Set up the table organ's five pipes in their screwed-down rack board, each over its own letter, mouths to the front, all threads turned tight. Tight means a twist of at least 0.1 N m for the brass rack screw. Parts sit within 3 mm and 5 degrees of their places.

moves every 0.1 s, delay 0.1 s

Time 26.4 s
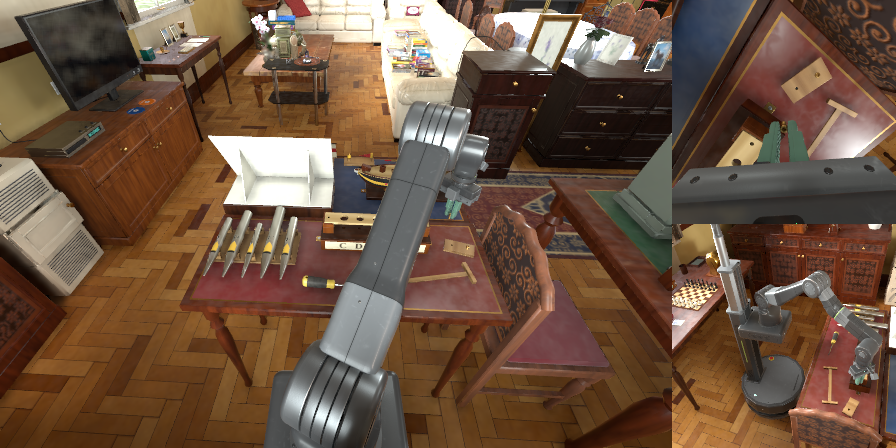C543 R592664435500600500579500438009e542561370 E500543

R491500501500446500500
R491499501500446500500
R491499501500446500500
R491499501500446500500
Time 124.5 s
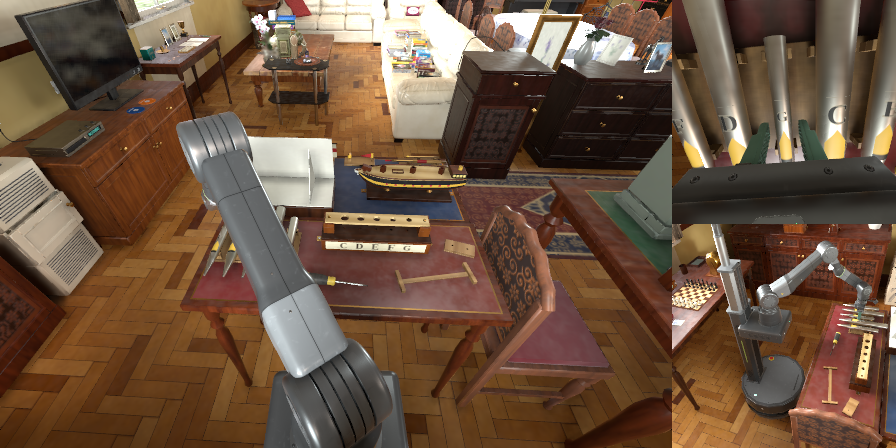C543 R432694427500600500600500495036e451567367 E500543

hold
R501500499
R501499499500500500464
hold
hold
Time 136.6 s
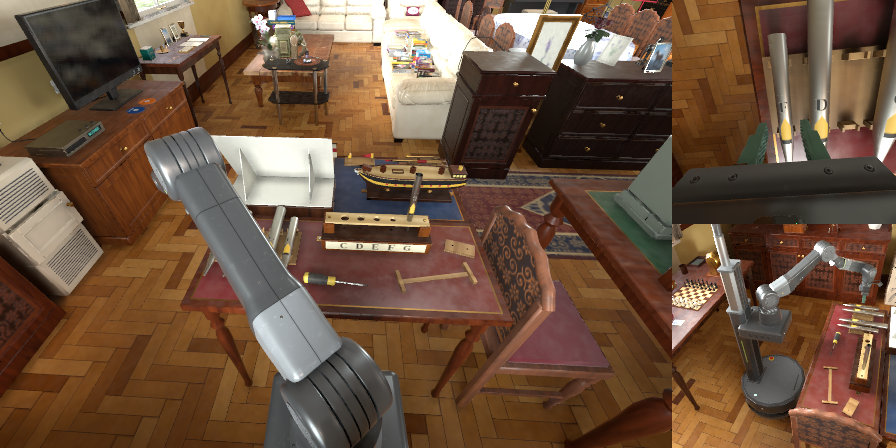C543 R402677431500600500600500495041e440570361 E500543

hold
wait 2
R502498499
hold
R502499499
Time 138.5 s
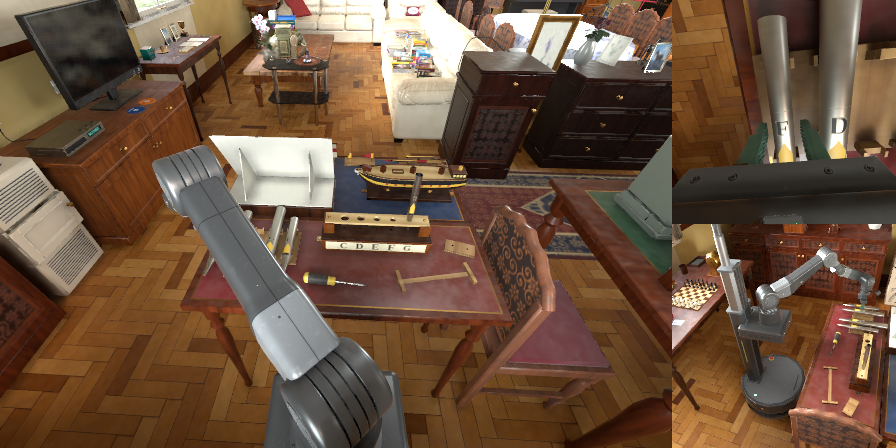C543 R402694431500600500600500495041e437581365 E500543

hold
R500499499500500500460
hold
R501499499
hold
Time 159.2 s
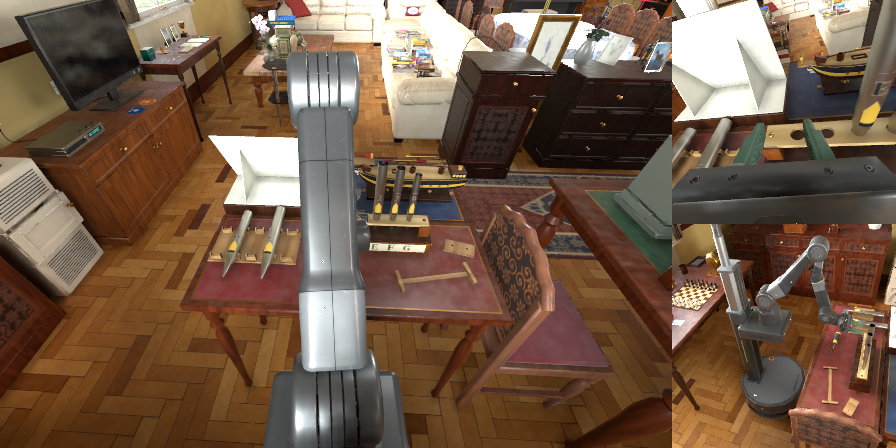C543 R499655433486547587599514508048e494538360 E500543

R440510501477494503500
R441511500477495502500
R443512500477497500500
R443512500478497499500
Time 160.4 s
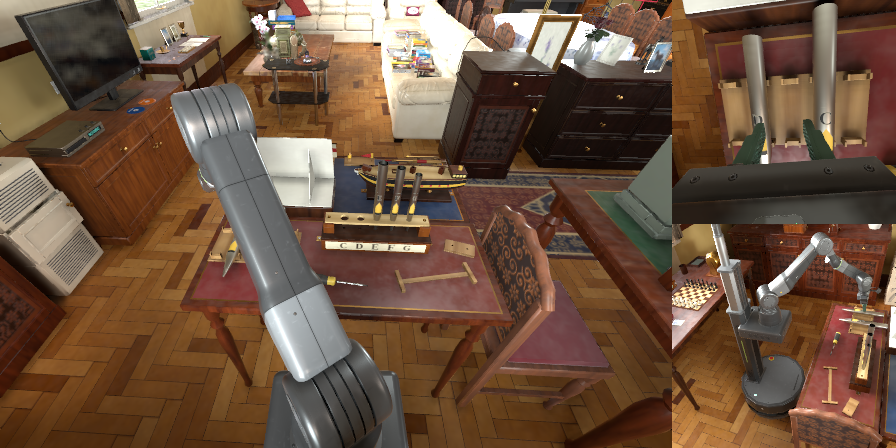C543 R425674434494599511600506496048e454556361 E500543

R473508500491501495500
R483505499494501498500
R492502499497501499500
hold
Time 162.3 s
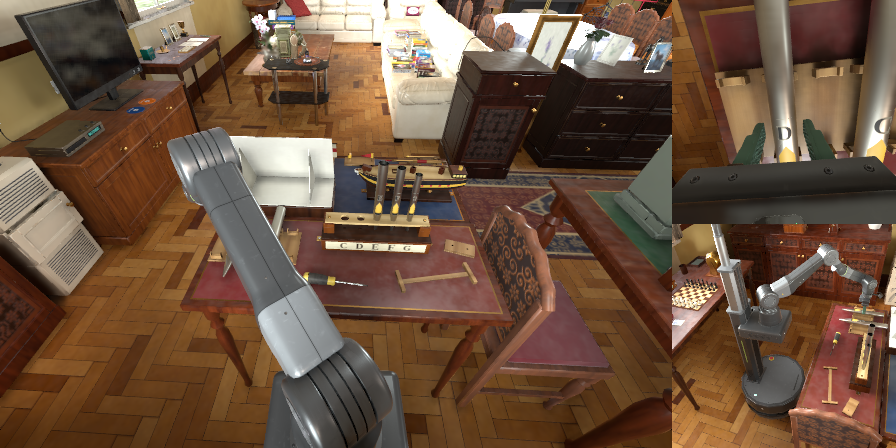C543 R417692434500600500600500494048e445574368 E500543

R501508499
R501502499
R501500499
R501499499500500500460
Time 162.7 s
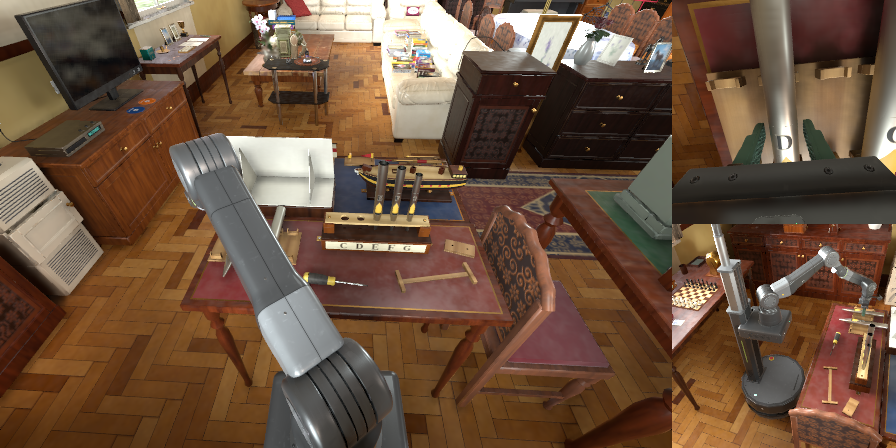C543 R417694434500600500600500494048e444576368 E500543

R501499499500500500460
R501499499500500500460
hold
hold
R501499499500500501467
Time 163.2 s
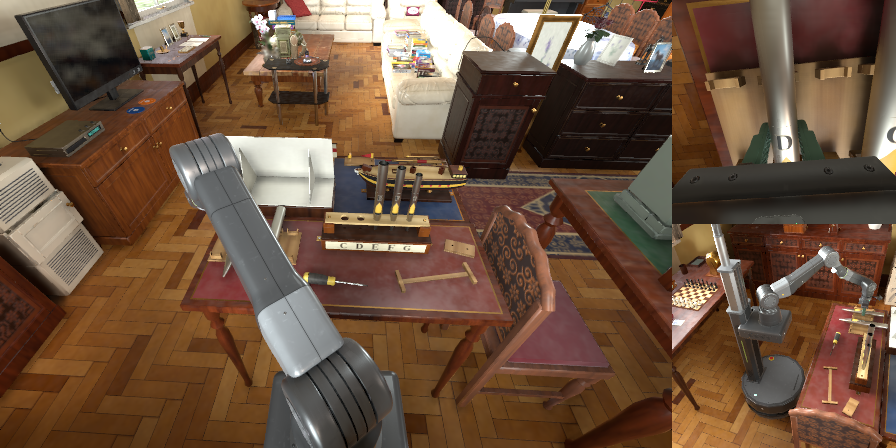C543 R417694434500600500600500494033e444576368 E500543

hold
R500499499500500500500
hold
hold
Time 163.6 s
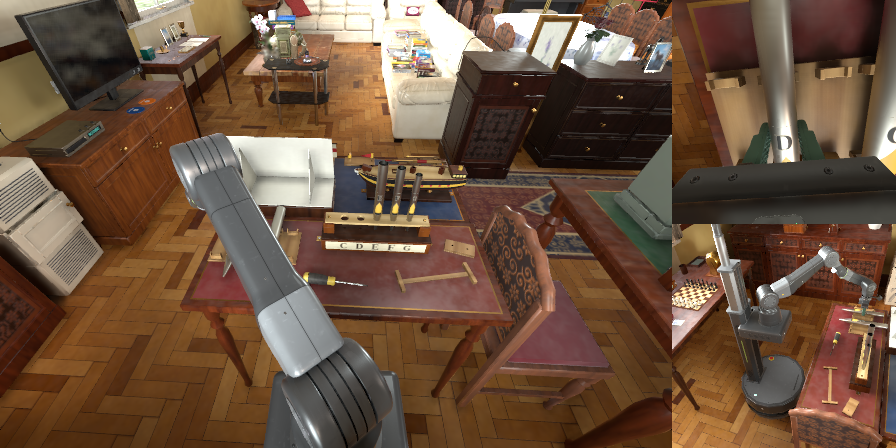C543 R417694434500600500600500494033e444576368 E500543

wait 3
R501494500
R501488500
R502478499
R504470499501500501500
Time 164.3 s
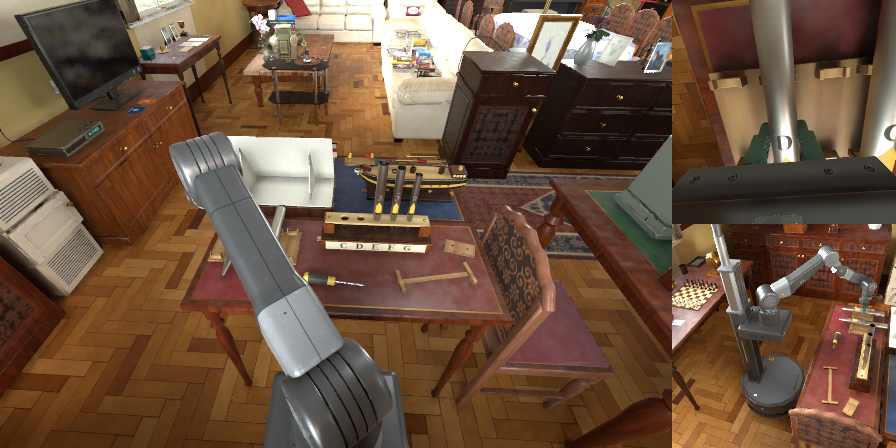C543 R417691434500600500600500494033e445573367 E500543

R512465501504499502500
R521464502507499504500
R533464503511499507500
R543466504515499509500
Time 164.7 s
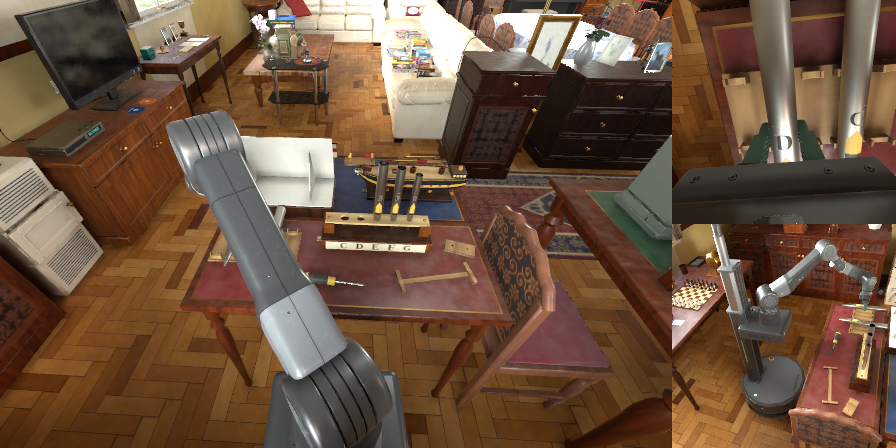C543 R424677435495600508600506496033e454557362 E500543

R549467504519499509500
R551468505521499508500
R552468505522500507500
R553469506523501506500
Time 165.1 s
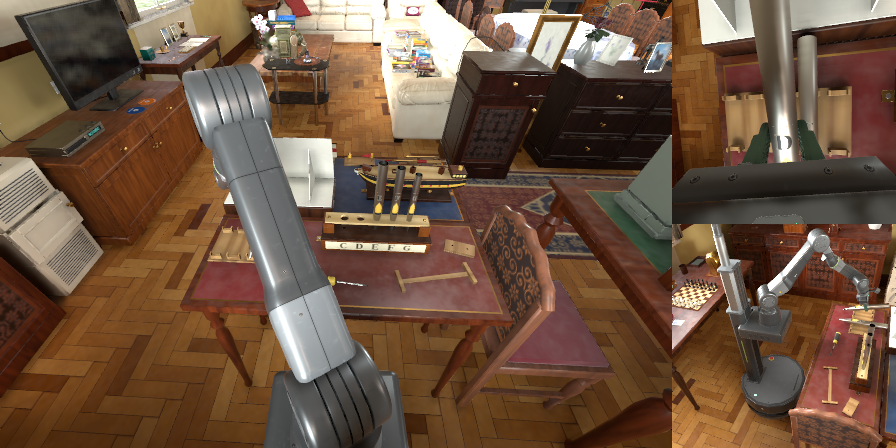C543 R445662438481591536598520501033e470539354 E500543

R555469506524502504500
R556470506525502502500
R557471506526503501500
R560472507526505499500
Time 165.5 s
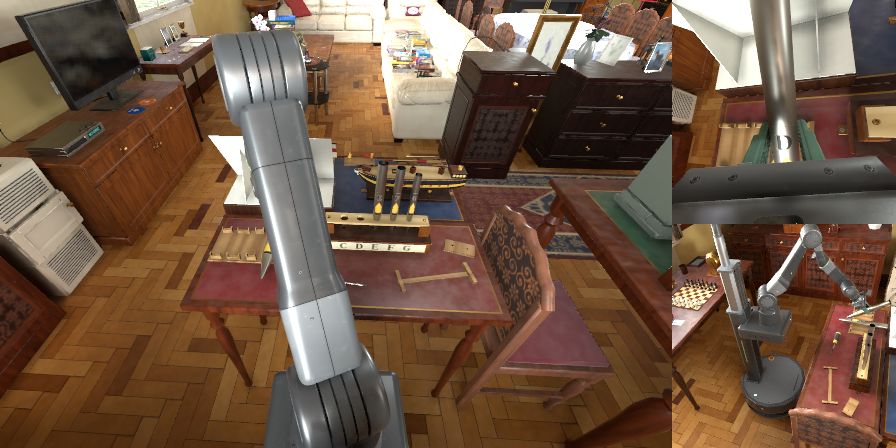C543 R468649441478571567597524507033e483531349 E500543

R562472506526506497500
R562473505527507495500
R562474505527508493500
R561475505527509491500
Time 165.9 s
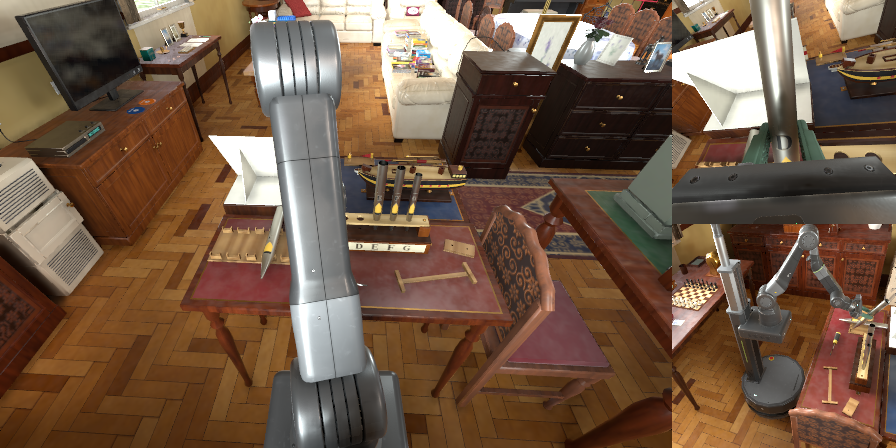C543 R496637443488539591599515507033e494531352 E500543

R557478503525509491500
R549482502522509492500
R534486501516507494500
R520491500510504496500
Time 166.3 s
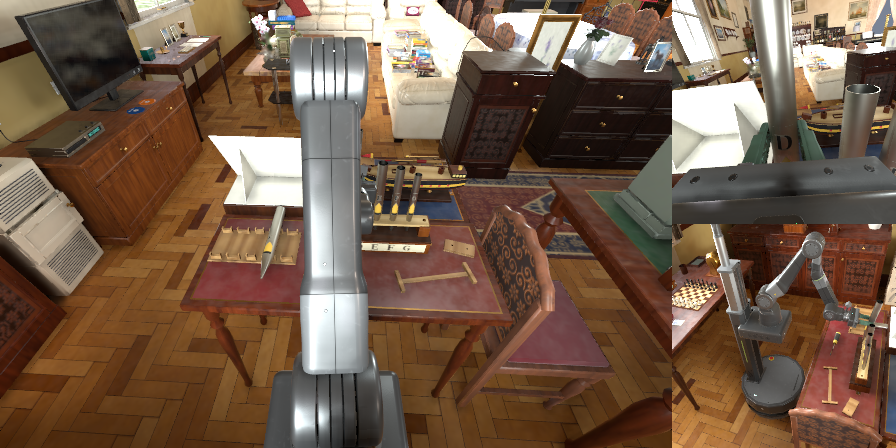C543 R519629445503507600600502497033e502538360 E500543

R510495500505502498500
hold
hold
hold
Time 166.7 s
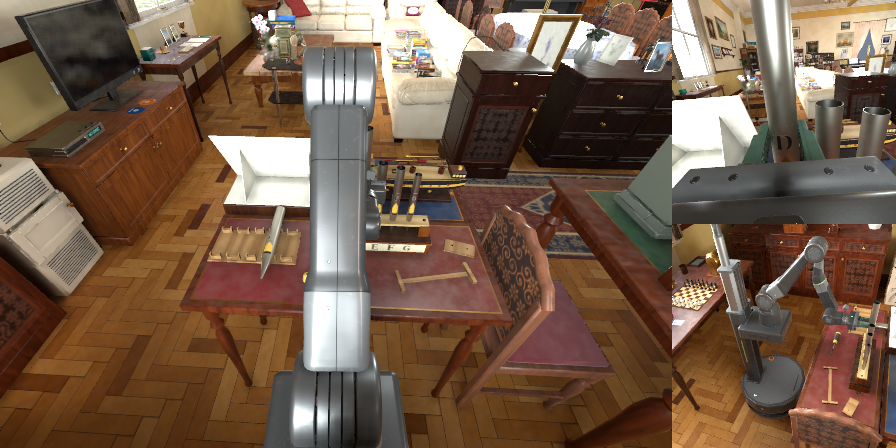C543 R523627445505500600600500495033e503539362 E500543

hold
hold
R498499499
hold
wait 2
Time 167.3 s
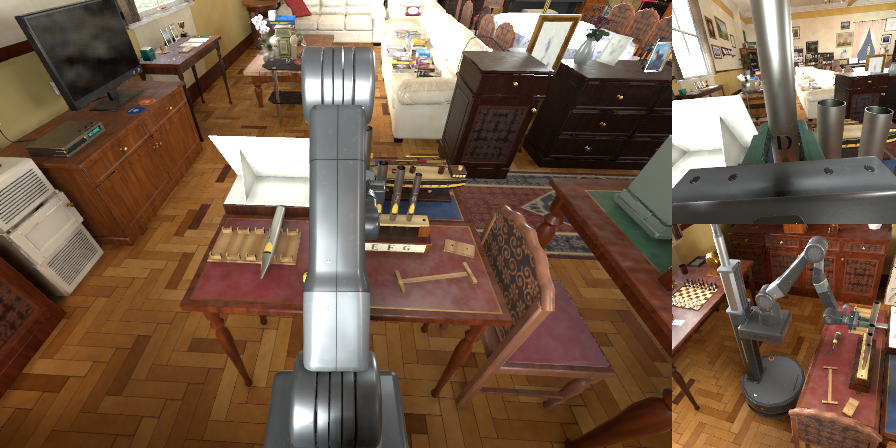C543 R522627445505500600600500495033e503539362 E500543

R500504499
R500509499
R500517499
R500523499
R500526500
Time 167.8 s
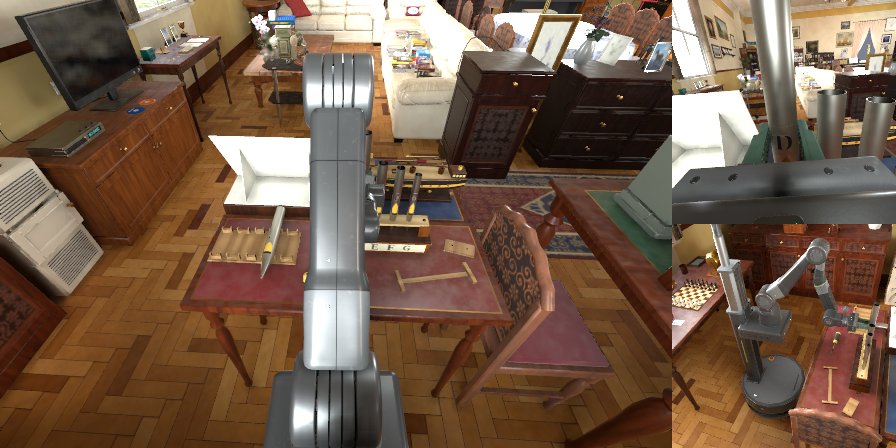C543 R522633445505500600600500495033e503545368 E500543

R500526499
R500522498
R500517499
R500510499
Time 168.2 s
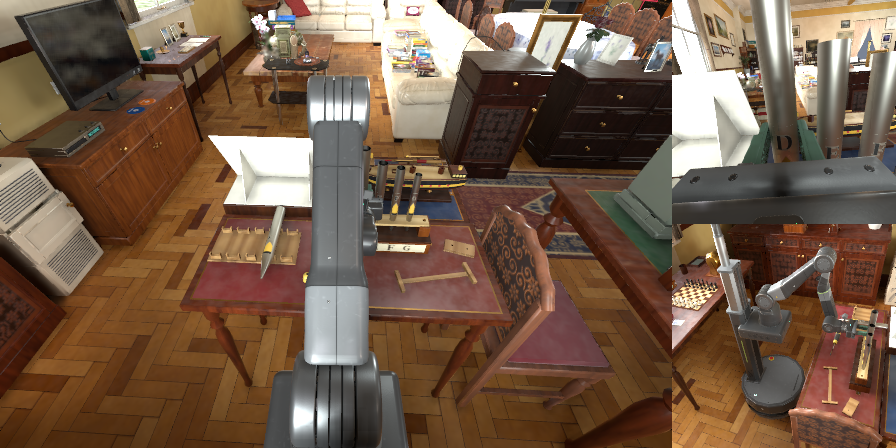C543 R522644445505500600600500495033e503554375 E500543

R500505499
R500501499499500501500
R500501498498500501500
R500501498
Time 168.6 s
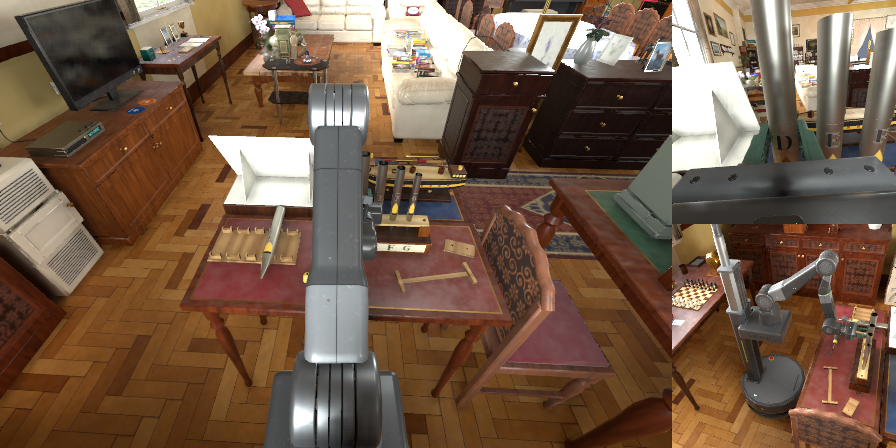C543 R522646445505501600600500495033e503555376 E500543

R500503498
hold
hold
R500501499499500500510
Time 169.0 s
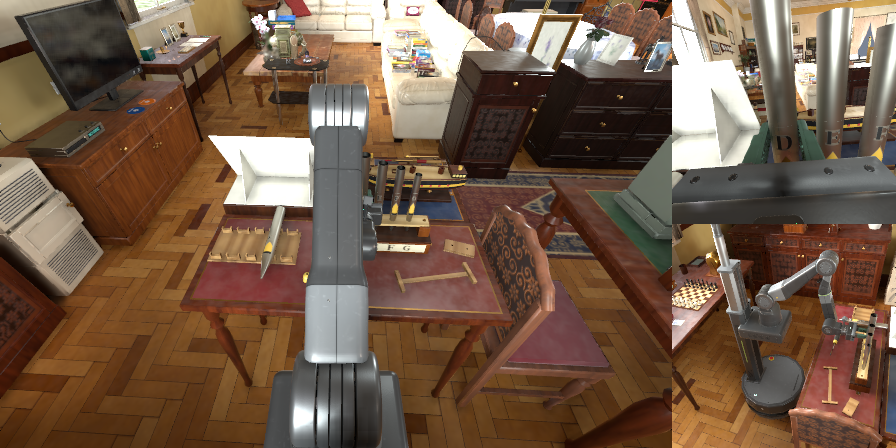C543 R522647445505501600600500495033e503556376 E500543

R500501499499500500508
hold
hold
hold
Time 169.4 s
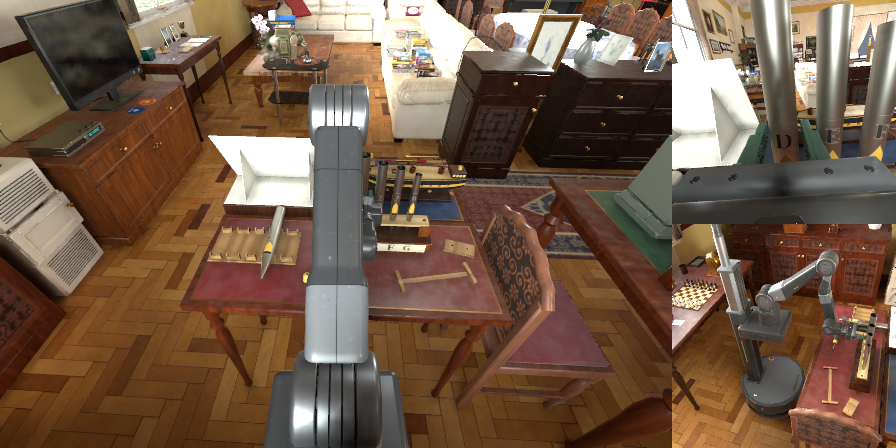C543 R522648445505502600600500495041e503556376 E500543

hold
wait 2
R499499495
R499499490500500500511
R498499483
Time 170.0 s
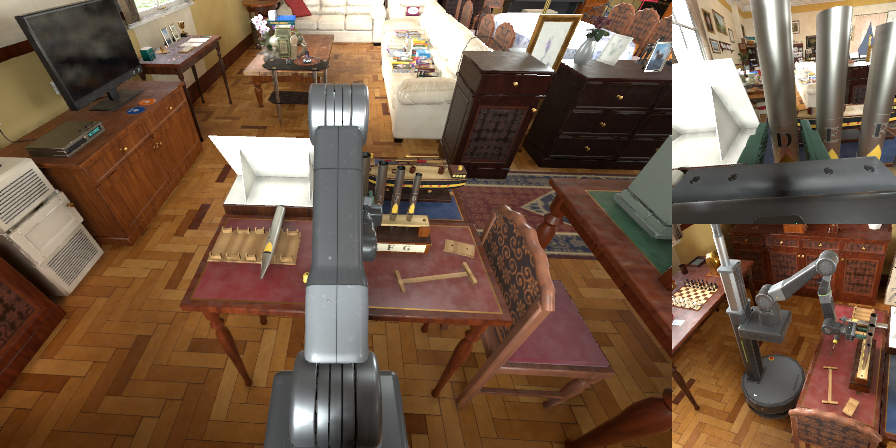C543 R522648443505503600600500495041e503555376 E500543

R495499477498499501500
R486501477493497503500
R475504481487496504500
R462509490480494506500
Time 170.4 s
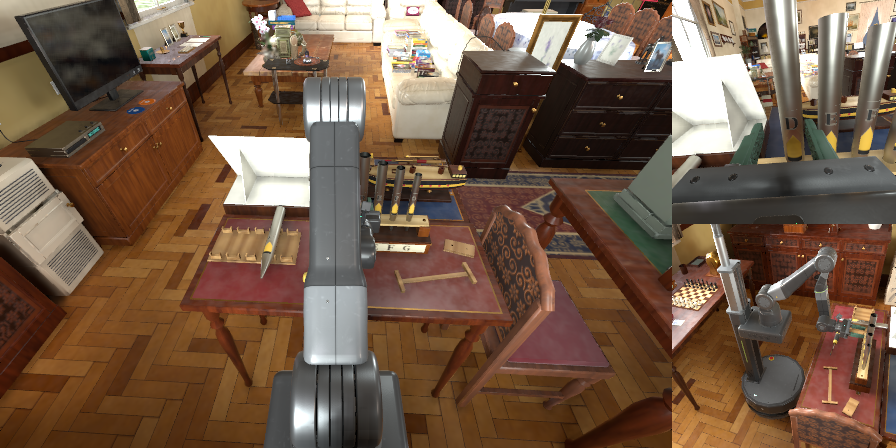C543 R516649434501514599600504498052e499550371 E500543

R451512497474492509500
R445514501470492509500
R443516502467493507500
R443518502466494504500
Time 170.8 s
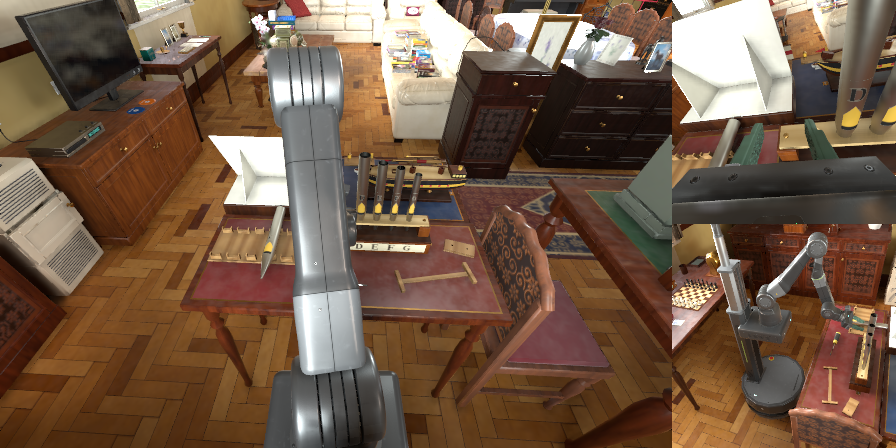C543 R493655434487553584598517505052e489536358 E500543

R445520501467495502500
R446522501467496499500
R448523500467497497500
R449524499468499494500
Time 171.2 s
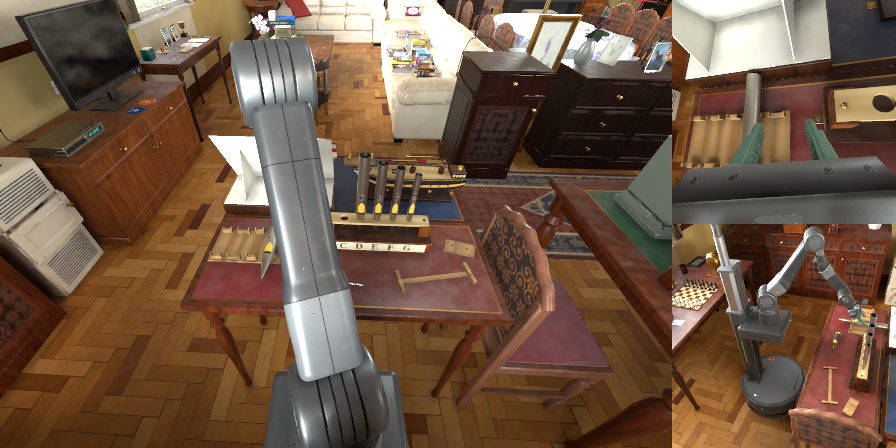C543 R469665435484587547598518501052e479537356 E500543

R451525498469500492500
R459522499473501492500
R468518499478501492500
R479512498485500494500
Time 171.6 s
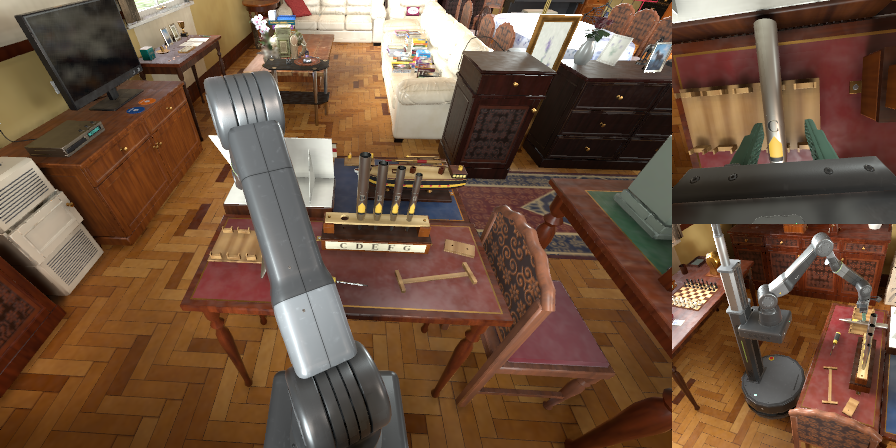C543 R450675435496600509600504495052e466552365 E500543

R488507498491500496500
R496503499
R499501499499500500500
hold
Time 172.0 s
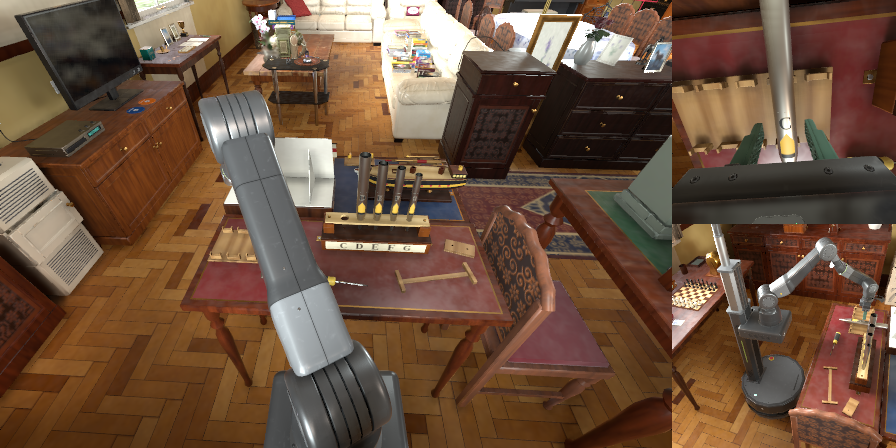C543 R447677435500600501600500495052e462557367 E500543

R501499499
R501499499500500500500
hold
R501502499
R501507499
R501516499
R501525500
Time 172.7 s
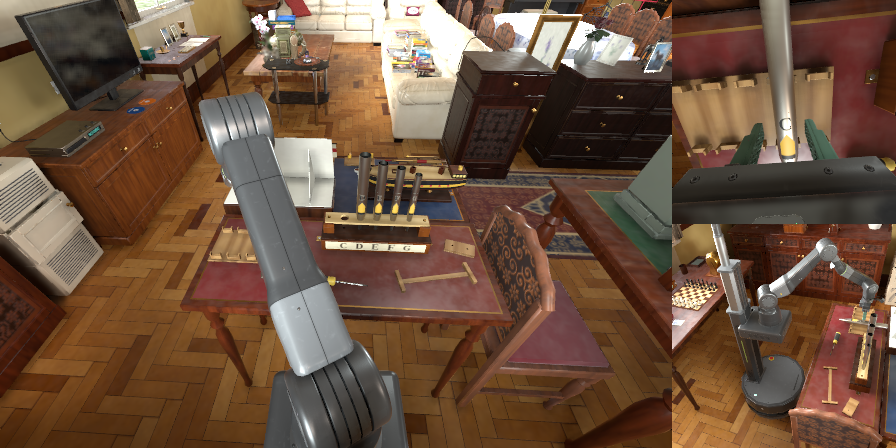C543 R447680435500600500600500495052e462559369 E500543

R502529500
R502527499
R501520499
R501512499
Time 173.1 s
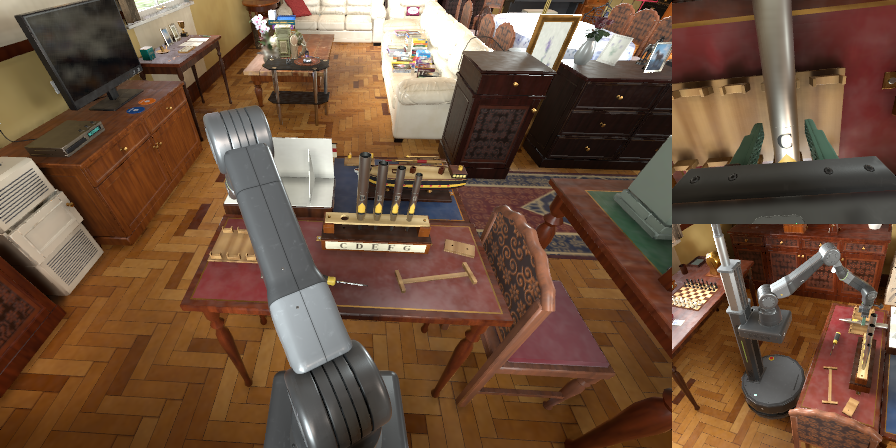C543 R447692435500600500600500495052e460567373 E500543

R501505499
hold
hold
R500499499500500500460
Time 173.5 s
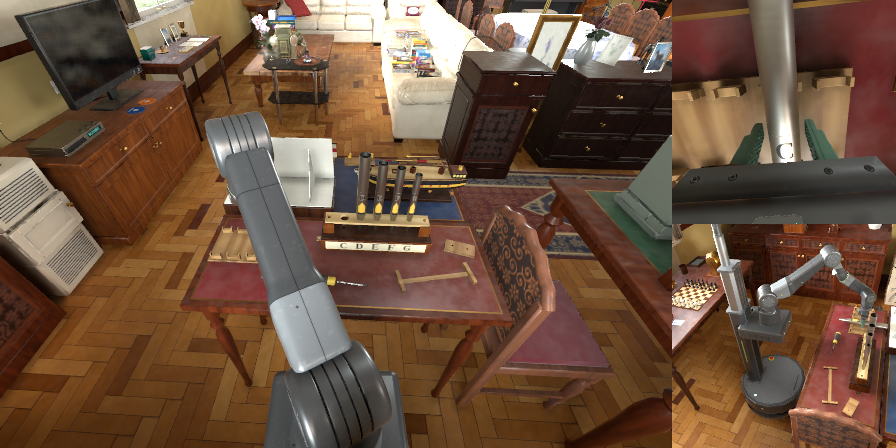C543 R447694435500600500600500495052e460568373 E500543

R500499499500500500460
R501499499500500500460
hold
hold
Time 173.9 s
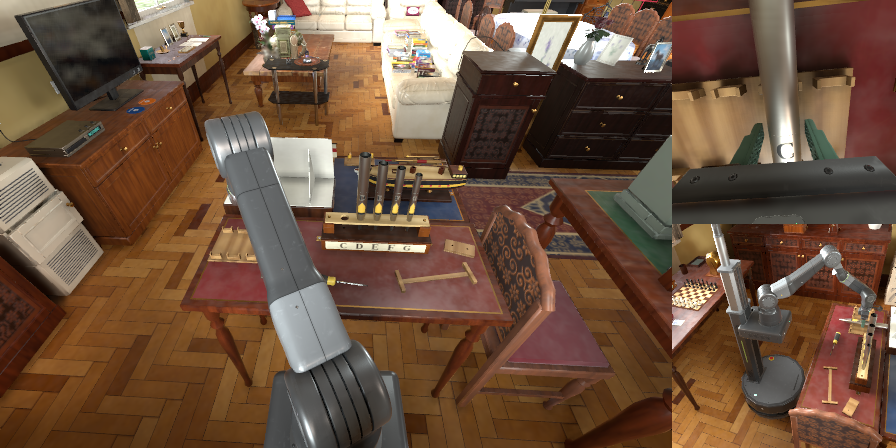C543 R447694435500600500600500495037e460568373 E500543

R501499499500500500463
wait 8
R502499499
hold
hold
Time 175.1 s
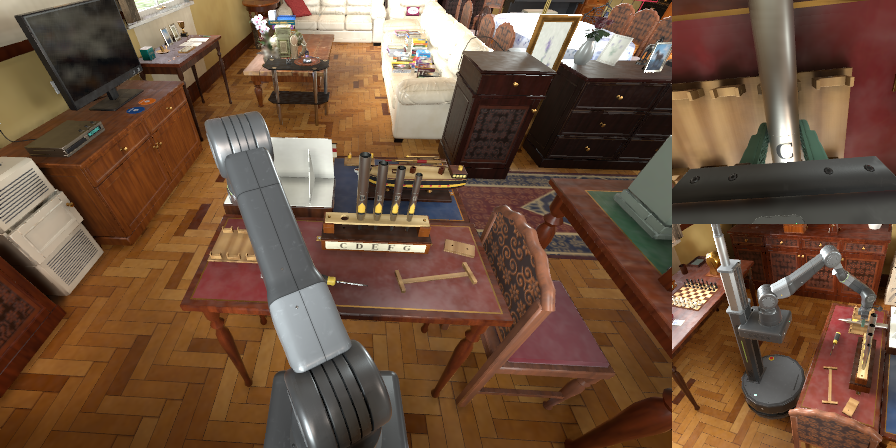C543 R447694435500600500600500495037e460568373 E500543

hold
R501494499
R501489499
R501479500
R502471499502500501500
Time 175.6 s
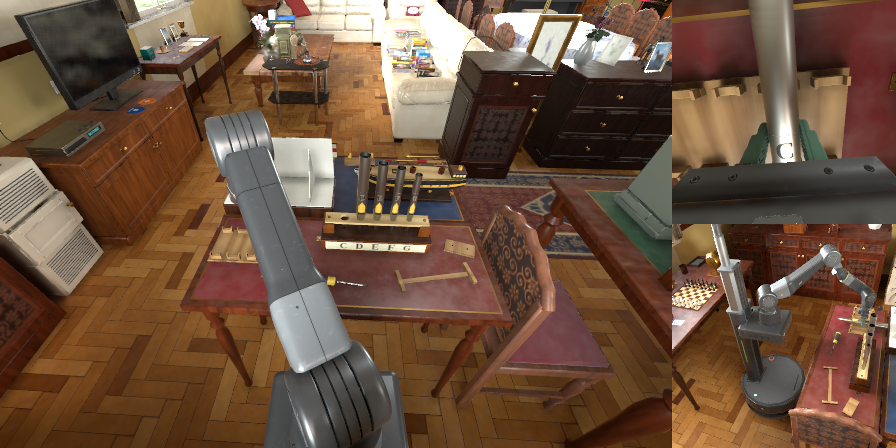C543 R447692435500600500600500495037e461565371 E500543

R508464498505499503500
R514459497510499506500
R523456495516499508500
R530456494522498509500
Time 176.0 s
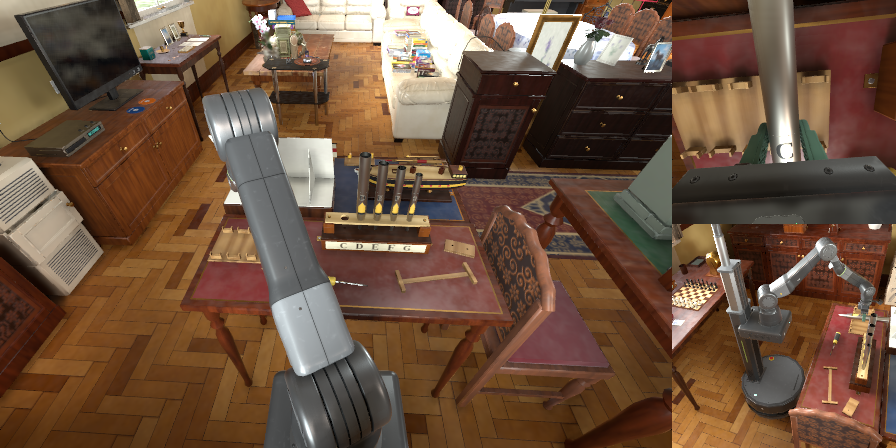C543 R452675434493599512600507496037e469547362 E500543

R536456496527499509500
R541456498530500508500
R544456501532501506500
R545457505533503503500
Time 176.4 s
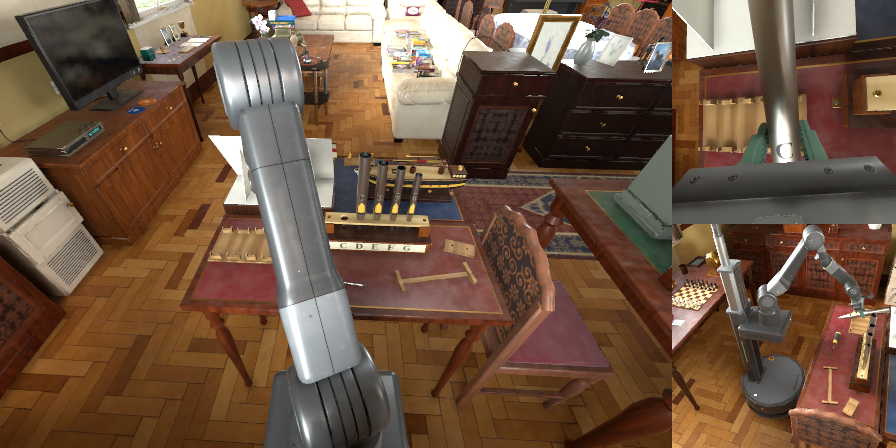C543 R468656434481584551598520504037e482530348 E500543

R547458509534504500500
R551460513535506497500
R550463516535508495500
R548466517534509492500
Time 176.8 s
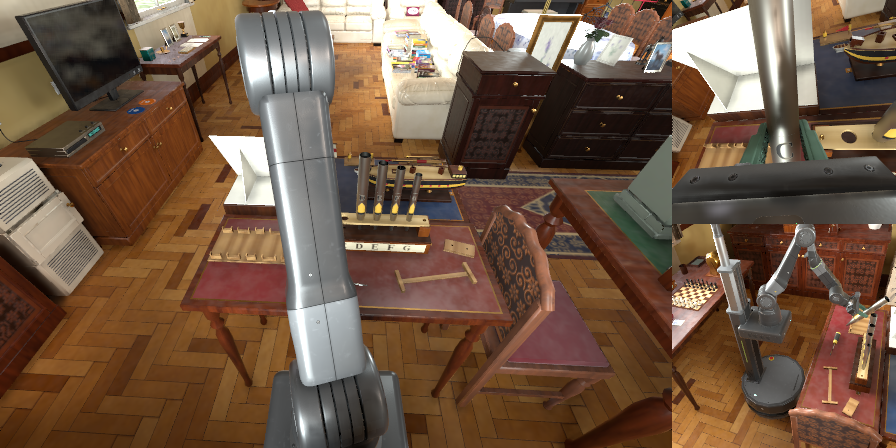C543 R489638438486547587598516507037e490528347 E500543

R544471515531509491500
R537476513526509492500
R526483509519507494500
R515489506512505496500
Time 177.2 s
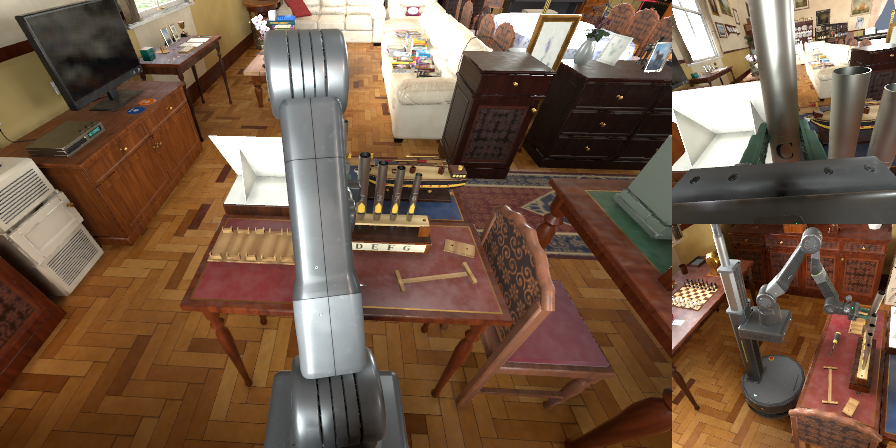C543 R507626444502508600600503498037e493535357 E500543

R507494502
R502498500501501499500
hold
R499499500501500500500
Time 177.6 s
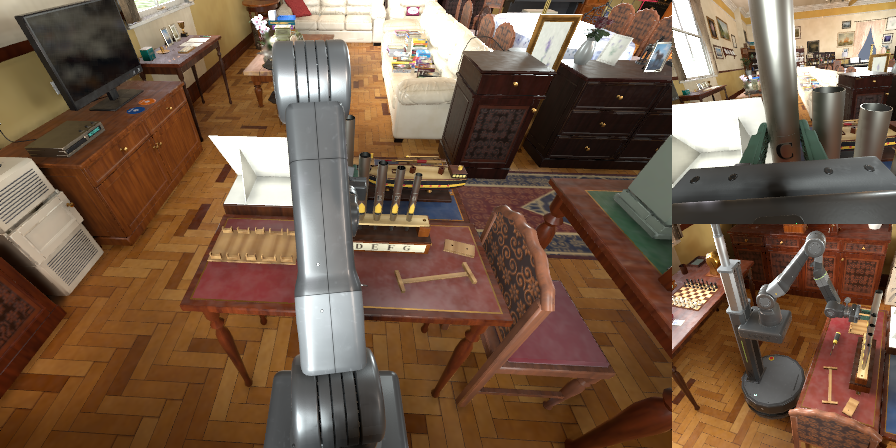C543 R509625445505500600600500495037e494537358 E500543

hold
hold
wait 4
R499499499
hold
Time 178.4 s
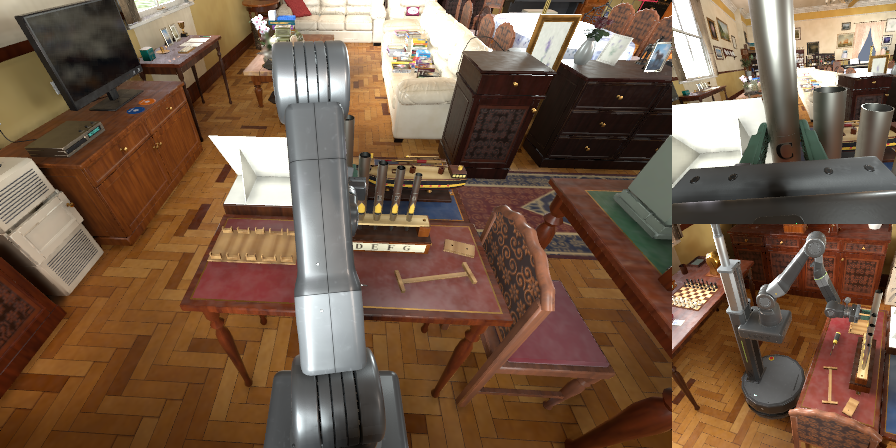C543 R509625446505500600600500495037e493537359 E500543

R500499499
hold
R500501499
R500505499
R500512499
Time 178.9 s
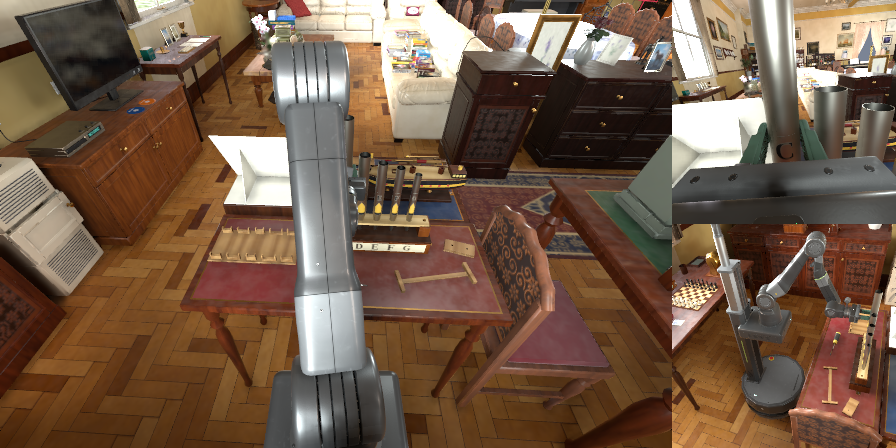C543 R509625446505500600600500495037e493538360 E500543

R500520499
R500526499
R500527499
R500524499
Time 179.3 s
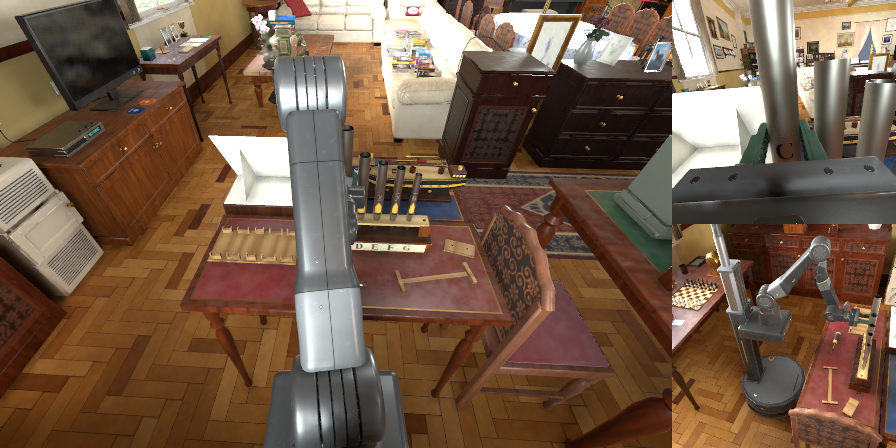C543 R509635446505500600600500495037e492547368 E500543

R500520498
R500514498
R500507499
R501502499499500500500
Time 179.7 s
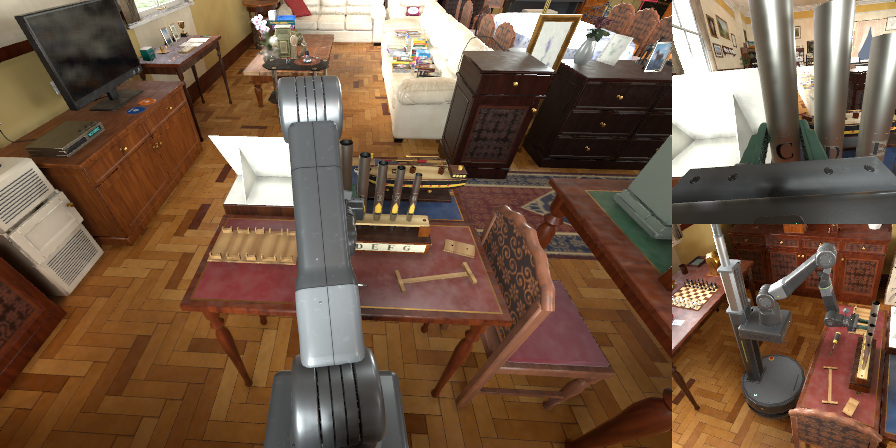C543 R509643445505500600600500495037e491553373 E500543

R501501499498500500500
R500501498498500500500
R500503498
hold
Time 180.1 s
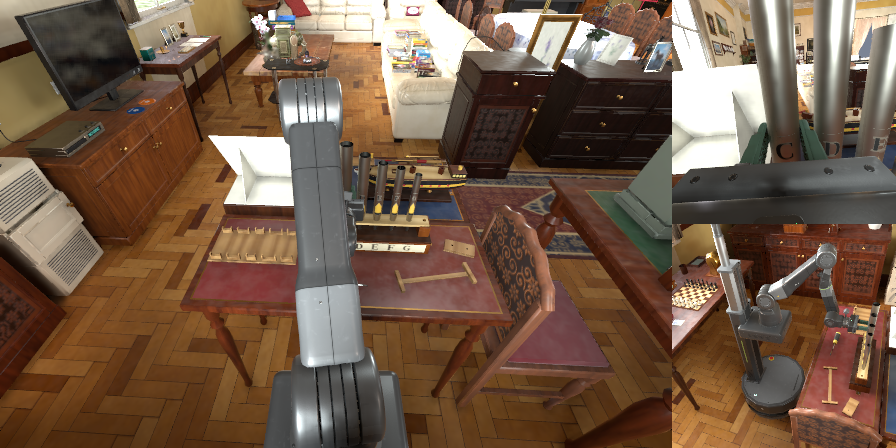C543 R509644445505501600600500495037e492553373 E500543

R500501499
hold
hold
R500500498499500500510
R500500498499500500508
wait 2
